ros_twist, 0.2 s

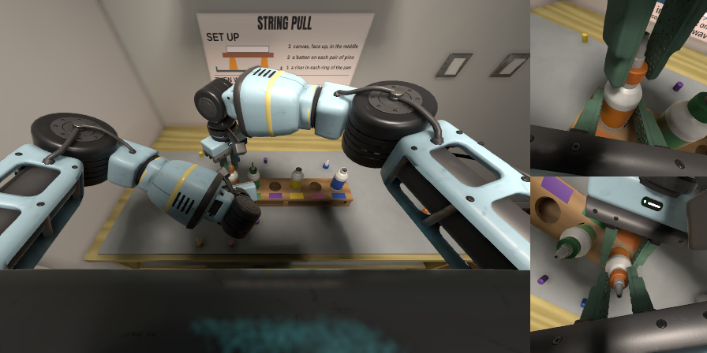R 489 105 1013, -2 1 -100, -74 67 2, 23. L 487 106 953, 86 25 -45, 28 -96 -1, 37. Base. Head 0 50. Camera 128 0 1407, 64 0 -77, 0 -100 0

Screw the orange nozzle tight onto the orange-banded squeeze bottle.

right_twist: {linear: {x: 0.000, y: 0.000, z: 0.000}, angular: {x: 0.00, y: 0.00, z: 0.00}}
right_gripper: {position: 0.019}
left_twist: {linear: {x: 0.000, y: 0.000, z: 0.000}, angular: {x: 0.00, y: 0.00, z: 0.00}}
left_gripper: {position: 0.032}
cmd_vel: {linear: {x: 0.000, y: 0.000}, angular: {z: 0.00}}
head: {pan: 0.00, tilt: 0.00}
